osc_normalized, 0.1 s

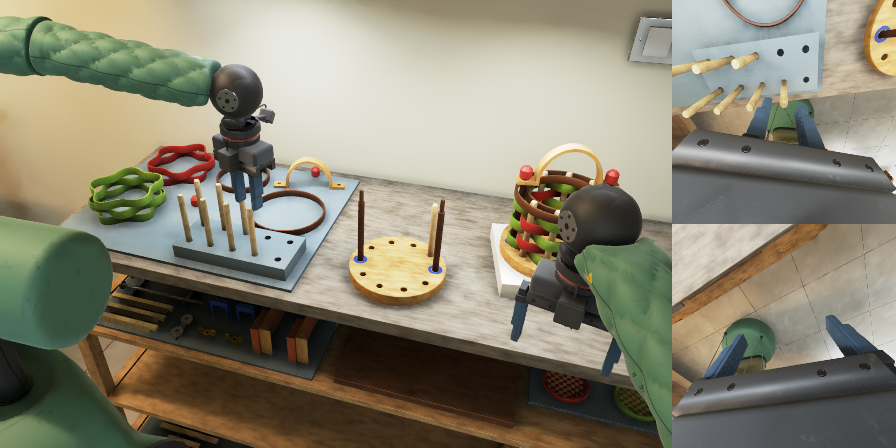R 524 -486 138, 0 0 -100, 0 -100 0, 110. L 570 97 168, 0 0 -100, -13 -99 0, 34. Camera -93 -517 718, 70 44 -57, 53 -85 -1

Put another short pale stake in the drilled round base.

[0.000, 0.000, 0.000, 0.000, 0.000, 0.000, -1.00, 0.001, -0.003, -0.068, 0.000, 0.000, 0.000, 0.38]
